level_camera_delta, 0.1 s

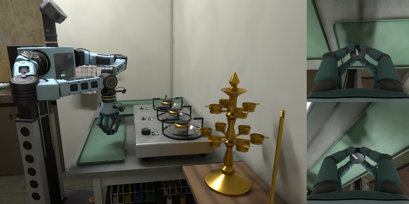R -200 370 948, -1 100 0, -57 -1 -82, 10, tips 20 -13 129, 19 13 130, -19 15 130, -19 -16 130. L -247 367 1245, 0 100 1, 8 1 -100, 10, tips 20 11 130, 19 -15 130, -19 -14 130, -19 13 129. Base. Camera 1302, 0 25 97, 100 2 0

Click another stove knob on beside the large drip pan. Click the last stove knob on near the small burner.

R562466545500500499490t499514494i500476487m500476487r500525487 L573466498499504500490t499484493i500526486m500526486r500477488 B500500500
